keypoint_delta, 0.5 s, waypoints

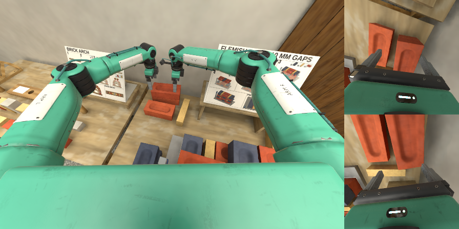R 27 533 603, 0 100 -2, 15 2 99, 110. L -132 534 626, 0 100 -1, 15 1 99, 110. Base. Head -1 56. Camera 735, 0 83 56, 100 0 0

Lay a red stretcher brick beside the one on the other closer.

R509506527502502502500500503 L511506526498497505500501504 B500500500
